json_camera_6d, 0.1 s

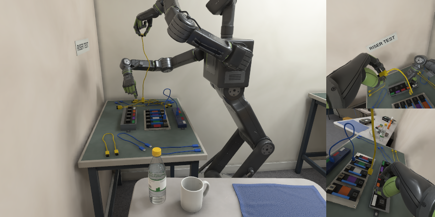R -173 -85 1396, 31 90 31, 0 33 -94, 16, tips 15 25 124, 15 68 126, 7 44 74, -10 40 66, -21 39 59. L -111 -397 1154, -21 81 55, 97 12 20, 12, tips 15 -32 124, 24 -59 125, 6 -59 125, -11 -43 56, -22 -42 51. Base. Camera 553, -1 -94 -35
{"right": {"position": [-0.173, -0.085, 1.396], "rotation": [0.952, -0.291, -0.098, 0.004, 0.328, -0.945], "gripper": 0.016, "thumb": [0.015, 0.025, 0.124], "index": [0.015, 0.068, 0.126], "middle": [0.007, 0.044, 0.074], "ring": [-0.010, 0.040, 0.066], "little": [-0.021, 0.039, 0.059]}, "left": {"position": [-0.111, -0.397, 1.154], "rotation": [-0.096, -0.577, 0.811, 0.973, 0.116, 0.198], "gripper": 0.012, "thumb": [0.015, -0.032, 0.124], "index": [0.024, -0.059, 0.125], "middle": [0.006, -0.059, 0.125], "ring": [-0.011, -0.043, 0.056], "little": [-0.022, -0.042, 0.051]}, "base": [0.000, 0.000, 0.000]}

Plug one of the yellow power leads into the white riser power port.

{"right": {"position": [-0.173, -0.084, 1.396], "rotation": [0.951, -0.294, -0.094, 0.008, 0.327, -0.945], "gripper": 0.016, "thumb": [0.015, 0.025, 0.124], "index": [0.015, 0.069, 0.126], "middle": [0.006, 0.044, 0.074], "ring": [-0.010, 0.040, 0.066], "little": [-0.021, 0.039, 0.060]}, "left": {"position": [-0.111, -0.397, 1.154], "rotation": [-0.096, -0.577, 0.811, 0.973, 0.117, 0.198], "gripper": 0.000, "thumb": [0.017, -0.044, 0.121], "index": [0.023, -0.053, 0.123], "middle": [0.005, -0.052, 0.122], "ring": [-0.011, -0.043, 0.055], "little": [-0.021, -0.041, 0.052]}, "base": [0.000, 0.000, 0.000]}
